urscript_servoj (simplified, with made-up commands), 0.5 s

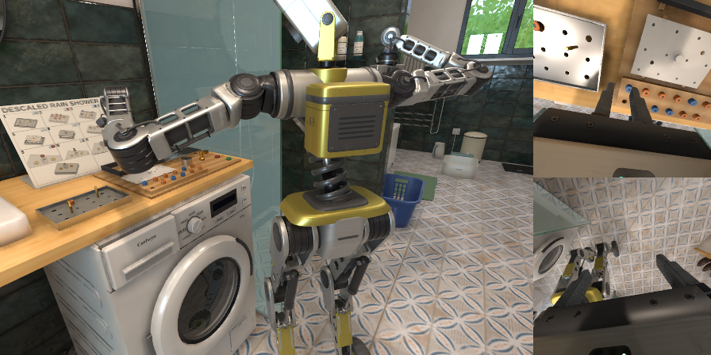R joints 149 88 -110 134 -60 116 -128, 241 -329 1130, 0 0 -100, 0 -100 0, 110. L joints -50 60 68 108 75 -109 30, 219 562 975, 0 1 -100, 65 -76 -1, 27. Torso joints 431. Base. Camera -689 356 1257, 90 -23 -37, -25 -97 -2
right: servoj([2.5952, 1.5418, -1.9191, 2.3308, -1.0491, 2.0226, -2.2349])
right: rq_move(0)
left: servoj([-0.8645, 1.0497, 1.1938, 1.8773, 1.3118, -1.9072, 0.5189])
left: rq_move(192)
set_torso([0.431])
set_base([0.000, 0.000, 0.0000])

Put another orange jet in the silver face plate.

right: servoj([2.5939, 1.5448, -1.9203, 2.3328, -1.0519, 2.0213, -2.2363])
left: servoj([-0.8387, 1.0516, 0.9562, 2.0240, 1.2848, -1.7571, 0.7287])
set_base([0.000, 0.000, 0.0004])
